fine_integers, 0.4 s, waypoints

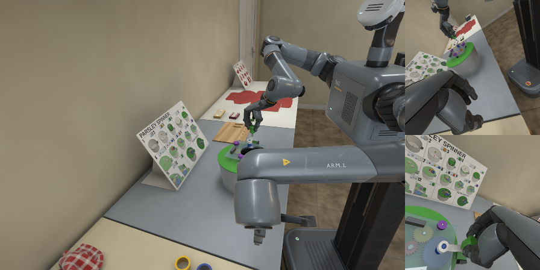R 452 -54 227, 0 1 -100, 67 -74 0, 14, tips 19 30 123, 25 61 125, 6 60 124, -14 42 56. L 498 446 189, -1 0 -100, 1 100 0, 31, tips 17 -23 123, 26 -70 125, 6 -70 125, -13 -40 66. Base. Camera 565 820 662, 11 -88 -47, -99 -8 -7
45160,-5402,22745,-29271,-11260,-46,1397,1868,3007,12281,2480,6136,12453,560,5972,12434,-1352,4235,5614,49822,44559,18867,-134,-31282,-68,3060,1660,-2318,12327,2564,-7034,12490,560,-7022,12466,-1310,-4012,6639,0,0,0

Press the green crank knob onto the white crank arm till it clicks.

45143,-5444,21460,-29268,-11270,-52,0,2417,7141,10109,2279,3817,11443,560,3829,11203,-1333,4198,5685,49827,44548,18872,-133,-31281,-74,3034,1651,-2321,12330,2556,-7040,12488,560,-7099,12422,-1314,-4011,6649,-1,0,0
